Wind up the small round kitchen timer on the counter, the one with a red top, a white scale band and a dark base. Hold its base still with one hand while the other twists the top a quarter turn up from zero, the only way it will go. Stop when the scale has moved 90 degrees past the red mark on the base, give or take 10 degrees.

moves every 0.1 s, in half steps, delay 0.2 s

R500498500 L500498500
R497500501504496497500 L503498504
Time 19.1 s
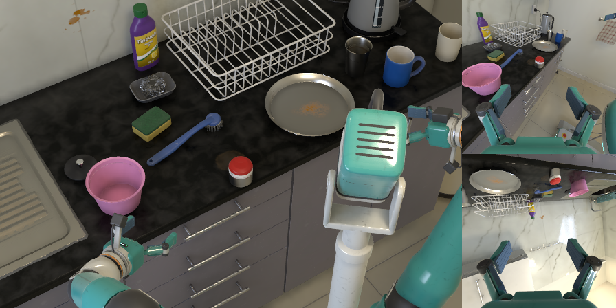C548 R588812550421534551443487419096e609759462 L453835495547531583588492453096e458769403

R491502505508492493500 L505500509
R480504508515484487500 L507502517500502500500
R472508511525476481500 L510504525499504502500
R463512517532468476500 L515506534499504502500
R455514520538460472500 L521508539502506501500
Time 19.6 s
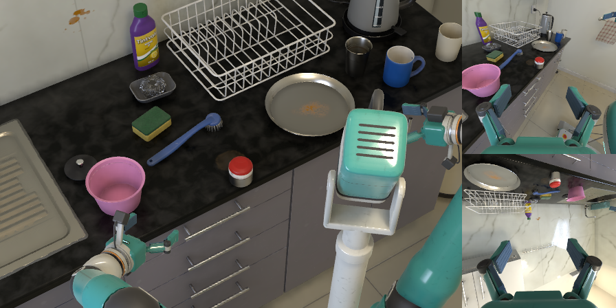C548 R586813551419535548448495415096e610760464 L454836497547531583588492453096e457770405

R451516523543456472500 L521508544502506501500
R448518524544456475500 L519510543499504502500
R448518524544456475500 L519510543499504502500
R448518524545456476500 L520508541501504503500
R448520524546456478500 L519508543501504503500
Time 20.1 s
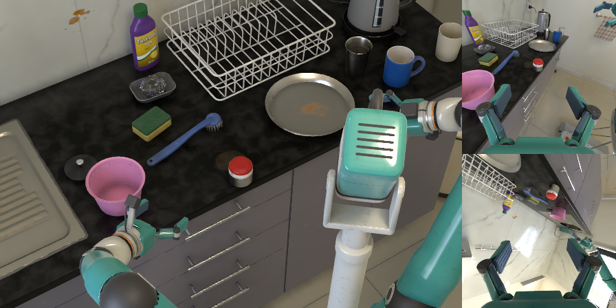C548 R573818557414542530486538408096e613763475 L459839508551532580585493448096e455773413

R446520523545456480500 L522510542500504500500
R446520523545454482500 L522512542500504500500
R446520523544454484500 L520512541501504503500
R449522522546454485500 L520512541501504503500
R449522522545452486500 L520512541500504500500
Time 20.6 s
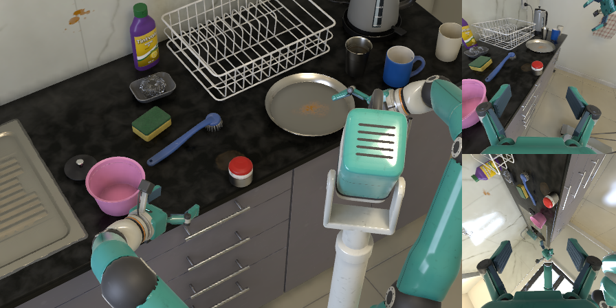C548 R559824564415551513533571437096e611768489 L465842520554532578583494445096e453776423

R449522522545452486500 L520512541500504500500
R450522520546452489500 L522512542501504503500
R451522518545452491500 L521514539501504503500
R453524519545450491500 L522514537501504503500
R454524517545450491500 L521516539499504502500
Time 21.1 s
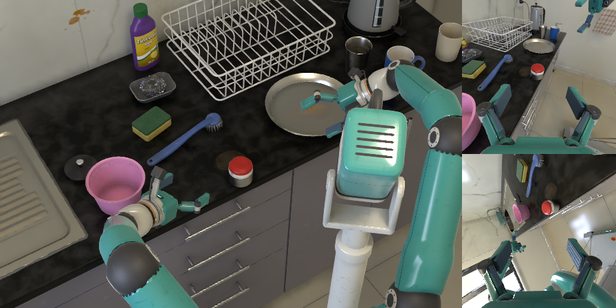C548 R543831571421561497561579500096e603775503 L471847533557533575580496441096e454781434

R454526515542450492500 L523516540500504500500
R457526515541448493500 L522518537502504501500
R459526515543448494500 L522518537501504503500
R461524512542448496500 L522520537501504503500
R464524509540448495500 L523520536501504503500
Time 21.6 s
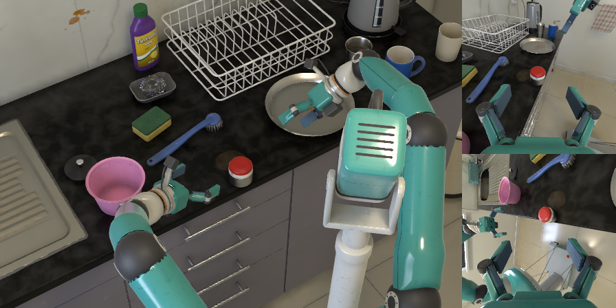C548 R530839575430570486551562559096e592784515 L477852544560534573578497437096e455788445

R467526508540446495500 L523522534501504503500
R468528506539446497500 L523524534500504500500
R471528506538444496500 L524526532500504500500
R474528503538444496500 L523526529501504503500
R478526500535446497500 L521526526501504503500
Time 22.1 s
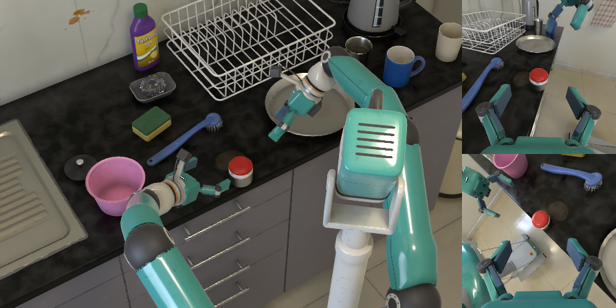C548 R520847578442579482512531594096e581793521 L483859554563535570575498434096e458796455

R483522498532452498500 L520524523501504503500
R488518496525462499500 L516520517
R493512496516472499500 L513514511502502501500
R497506496509484500500 L506506505
R499500497504494500500 L504502502
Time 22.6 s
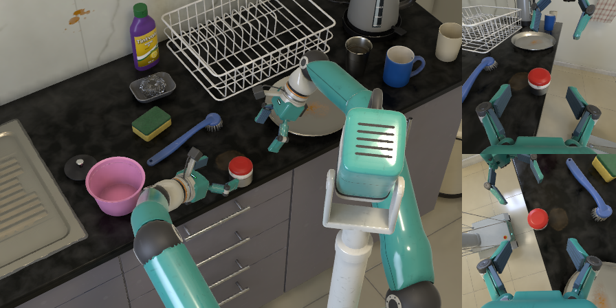C548 R515854578452586482469503595096e573798524 L488867560564536568572500431096e461804462

R501498498503498499500
hold
hold
hold
hold
hold
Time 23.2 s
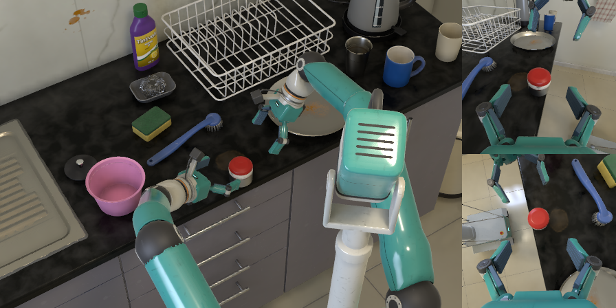C548 R515855578454587482464500593096e572799524 L489868561565535568572500431096e461806463

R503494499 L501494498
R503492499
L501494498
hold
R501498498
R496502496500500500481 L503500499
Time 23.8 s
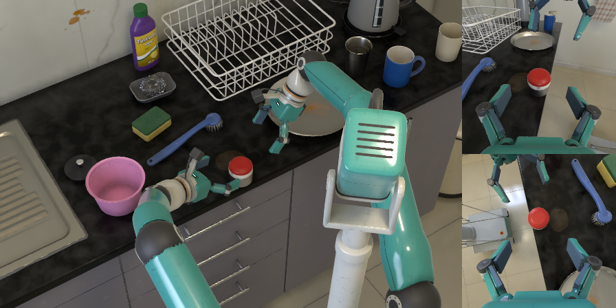C548 R515855578454587482464500593096e572799523 L489867561565535568572500431096e461805463

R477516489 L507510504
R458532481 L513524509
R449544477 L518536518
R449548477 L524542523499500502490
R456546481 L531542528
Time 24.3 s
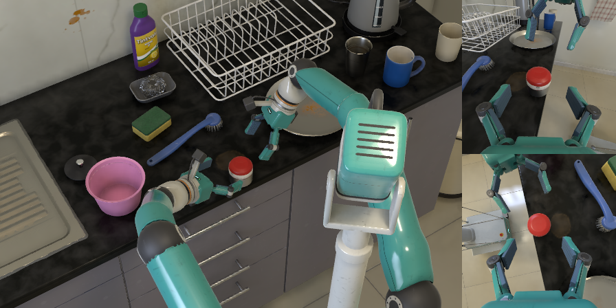C548 R510859576454587482464500593082e570799523 L490870562565535568572500431096e462807465

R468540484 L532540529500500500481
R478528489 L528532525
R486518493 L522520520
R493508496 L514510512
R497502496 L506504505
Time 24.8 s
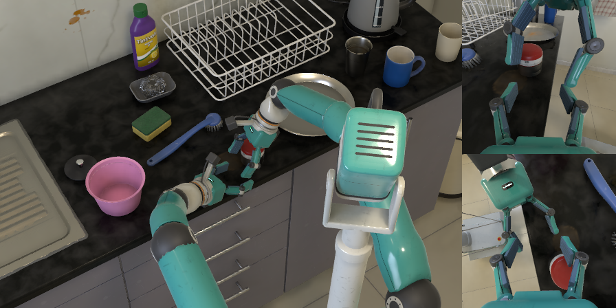C548 R499872572454587482464500593077e564803524 L498882570565536567572500430077e467819472

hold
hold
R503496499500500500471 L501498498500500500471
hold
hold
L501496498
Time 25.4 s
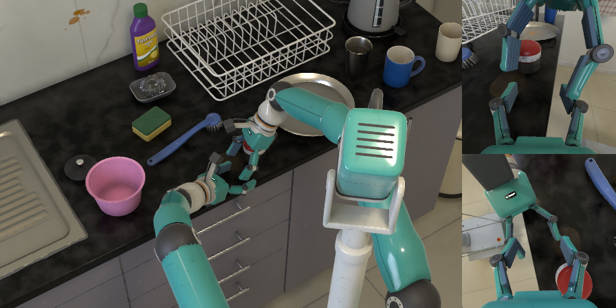C548 R498873571454587482464500593077e564803524 L499884572565536567572500431077e468821474

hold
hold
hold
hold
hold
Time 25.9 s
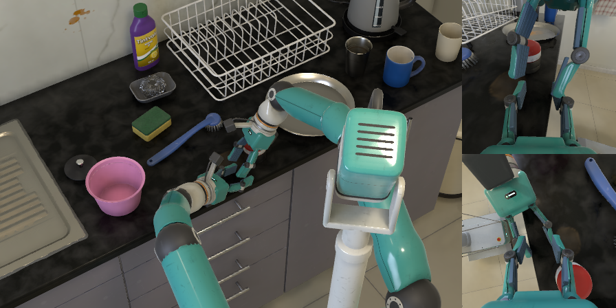C548 R498873572454587482464500593048e564803524 L500884572565536567572500431048e468821474

hold
R503480504500504500534 L502496501500500500538
R507464512500508500500 L504494502500498500500
R516452526502510501500 L504492504500496500500
R523452538502514501500 L506490510500494500500
R531462551500518500500 L508488515500492500500
R534476557500520500500 L508488520500490500500
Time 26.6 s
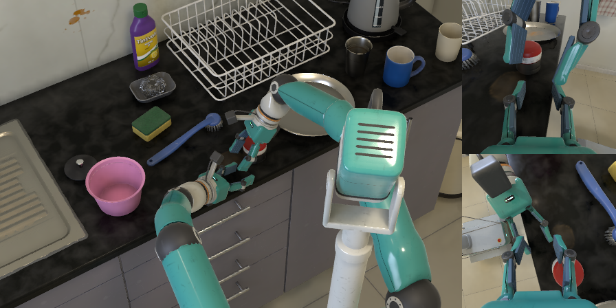C548 R500867575453587485469500595058e565802523 L500883572564536568573500432053e469821474

R532492553500520500500 L510488525500488500500
R524506545500520500500 L513490529502486501500
R515520534500518500500 L515494532502484501500
R505528521500518500500 L516498535500486500500
R499532511500516500500 L518500536500488500500
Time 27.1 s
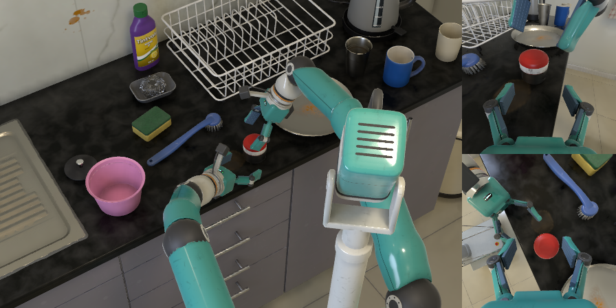C548 R508862589451587493486500599082e566809527 L502881579557536574580500439086e473820475

R497528505502512501500 L520504537500492500491
R497524501502508501500 L519508534500496500500
R496518500500506500500 L517508529
R496510498500504500500 L511506519
R498504499 L506502510
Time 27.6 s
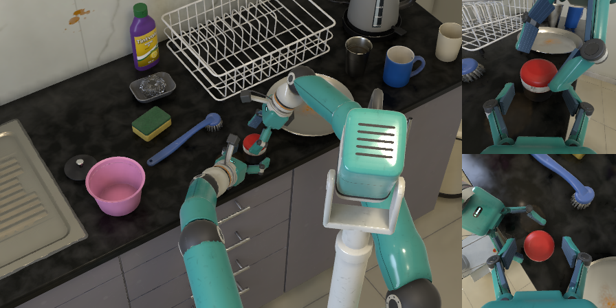C548 R508870592450587499499500600082e567810528 L507882588550536579584500447086e481827479

hold
hold
R501496498500502500466 L501496498500500500471
hold
hold
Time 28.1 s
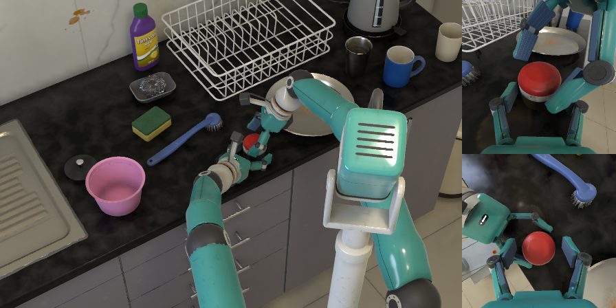C548 R508873592450587500501500600082e567810528 L509884591550536579585500447077e483831480

hold
hold
hold
hold
hold
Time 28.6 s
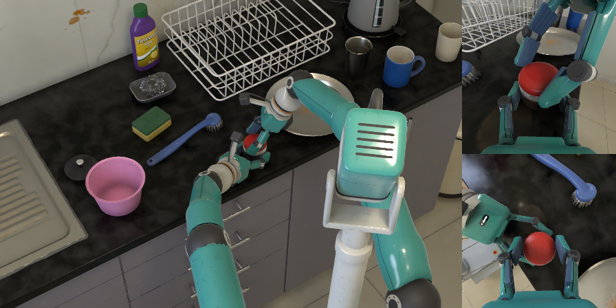C548 R508873592450587500502500600061e567810528 L509884591550536579585500447061e483831480

hold
hold
R500498500502510501500
R502498501502520501500
R501498503500528500500
R501498503500534500500
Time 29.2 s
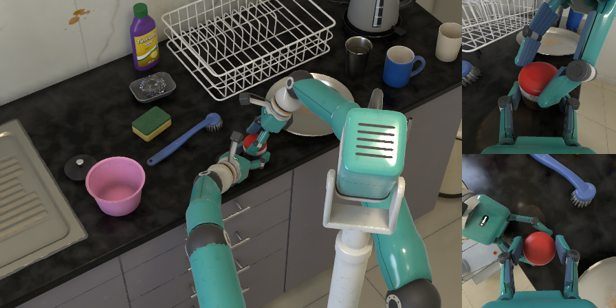C548 R508873592450587502505500600061e568808527 L509884591550536579585500447060e483831480

R501498503503536499500
R501498503501534498500
R501498503500534500500
R502498501502536501500
R502498501503536499500
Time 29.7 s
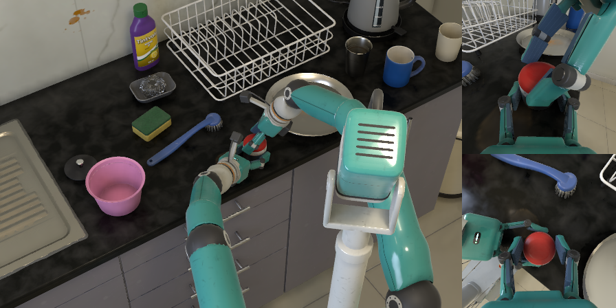C548 R508873593453587517535500594061e570800524 L509883591550536579585499447060e483832481

R502498501501534498500
R502498501500534500500
R502498501500532500500
R502498501500522500500
R502498501500512500513
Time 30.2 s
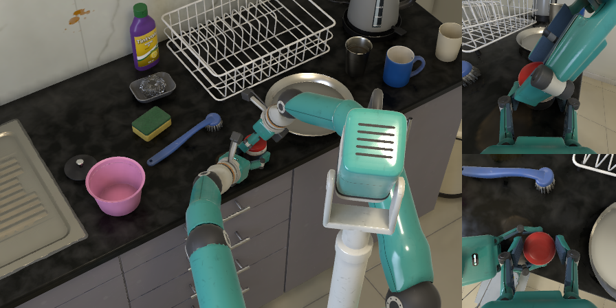C548 R508873593461587532564500577061e570795521 L509883591550535579585500447060e483832481

hold
R500498500501502498500
hold
R499496497500498500500
R501496498500490500500
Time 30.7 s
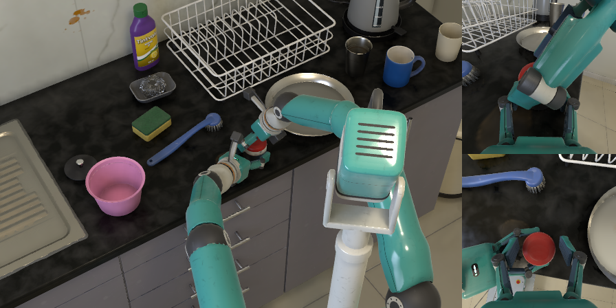C548 R508873594466587536572500569074e569794520 L509883591550536579585500447060e483831480

R501496498500480500500
R500498496500472500500
R500498496500466500500
R499496497500464500500
R499496497499464502500
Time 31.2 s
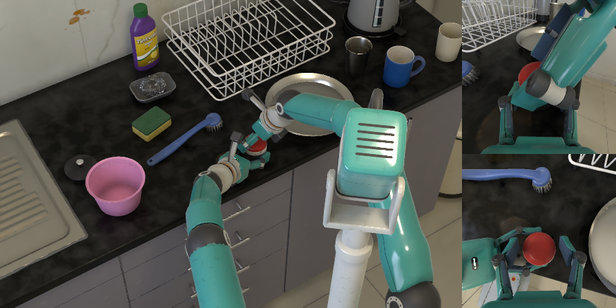C548 R508873594462587532565500576074e569795521 L509883591550536579585500447060e483831480

R499496497501464503500
R502498496502466501500
R502496496500466500500
R500496496500464500500
R499498497500464500500
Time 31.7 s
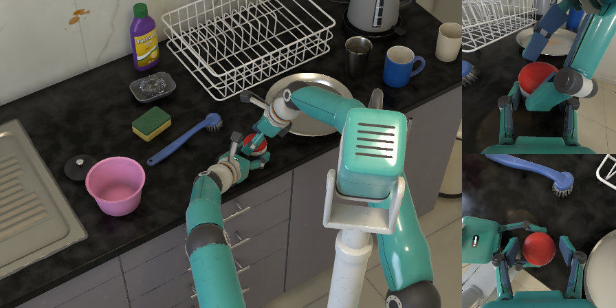C548 R508873593453587517533500594074e570800524 L509883591550536579585500447060e483831480

R502498496500468500500
R502498496500478500500
R501498498500488500500
hold
hold
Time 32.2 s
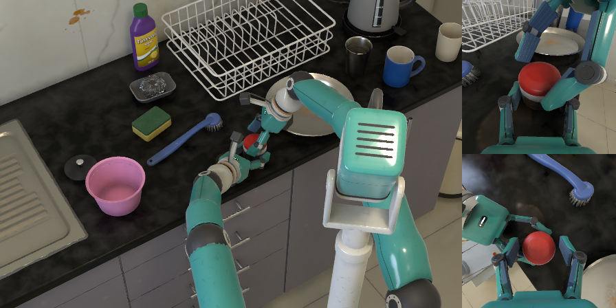C548 R508873592450587502504500600074e568809527 L509883591550536579585500447060e483831480

hold
R499496497500500500474
hold
R500496500
hold
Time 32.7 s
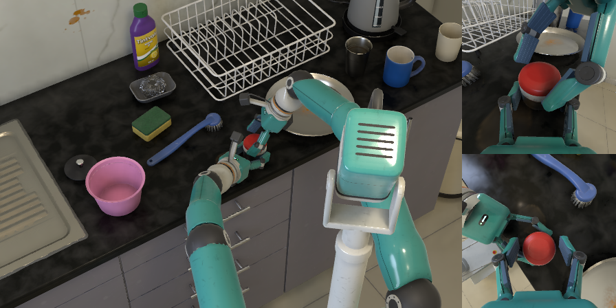C548 R508873592450587501502500600073e567810528 L509883591550536579585500447060e483831480

hold
hold
R501498498500506500500
R502498501500516500500
R502498501500524500500
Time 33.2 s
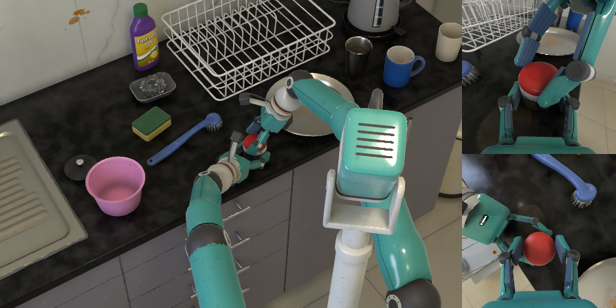C548 R508873592450587501502500600061e567810528 L509883591550536579585500447060e483831480

R502496501500530500500
R502496501500534500500
R502496501500536500500
R502496501500536500500
R502496501500534500500
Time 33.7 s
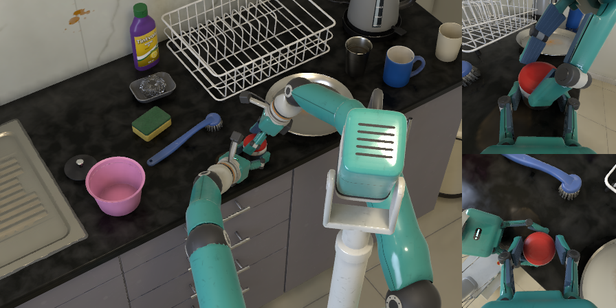C548 R508873593452587514528500596061e570802525 L509883591550536579585500447060e483832480

R502496501500534500500
R502498501500534500500
R502498501500534500500
R502498501500536500500
R502498501500530500500
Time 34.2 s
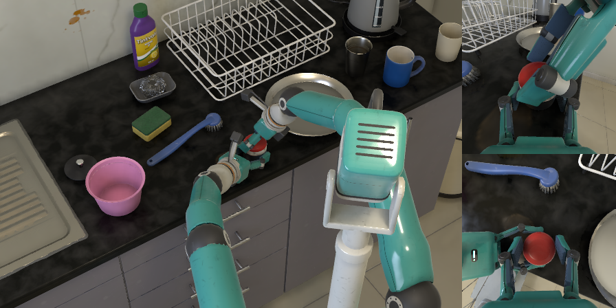C548 R508873593459587529558500581061e570796522 L509884591550536579585500447060e483832480

R500498500500518500500
hold
R501498498
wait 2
R501498498500500500516 L501498498500500500516
hold
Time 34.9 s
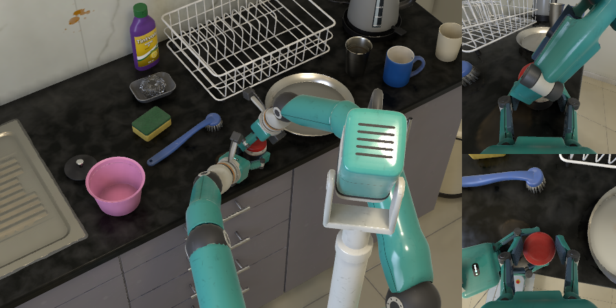C548 R508873594465587536572500569060e569794520 L509883591550536579585500447060e483832480

hold
R500496500
hold
hold
R504492496 L498494495
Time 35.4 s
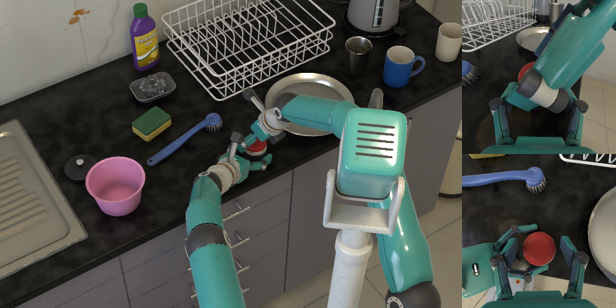C548 R508873594465587536572500569077e569794520 L509884591550536579585500447077e483832480

R508482493 L493488488
R513468487 L486480478500500500510
R520454477 L480472463
R529442468 L474462454500500500519
R537430460 L468450447
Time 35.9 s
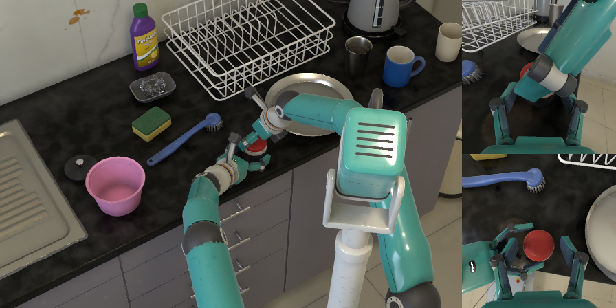C548 R510870592465587536572500569077e570791518 L507882589550536579585500447077e481827479

R539426457500500500519 L469442445499500502500
R539430457 L472440448
R533446465 L479452461
R522466478 L487468476
R510484489 L495484488
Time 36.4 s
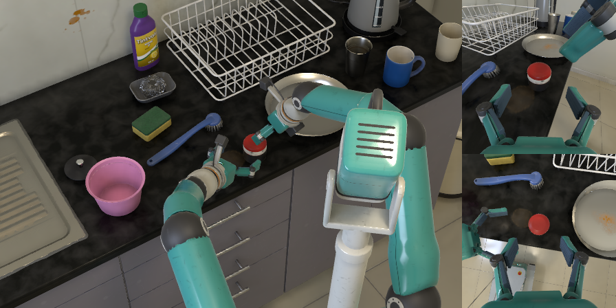C548 R519852582465586536572500569077e581777507 L499869576549536579585500447096e472807470

R504492497
hold
hold
L501496498
hold
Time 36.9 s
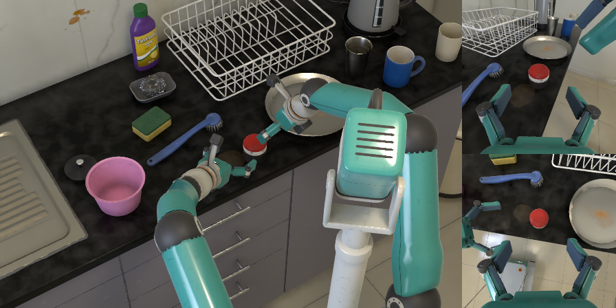C548 R522848579465587536572500569096e584774504 L497865572549536579585500447096e470803467

hold
hold
hold
hold
hold
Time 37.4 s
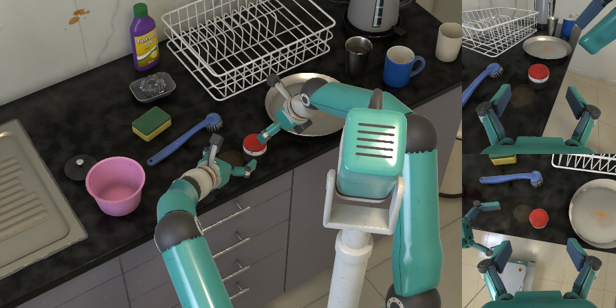C548 R522848579465587536572500569096e584774504 L497865572549536579585500447096e470802467

hold
hold
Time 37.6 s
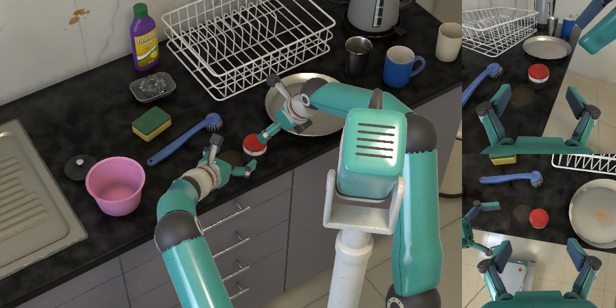C548 R522848579465587536572500569096e584774504 L497865572549536579585500447096e470802467

hold
hold
hold
hold
hold
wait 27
done
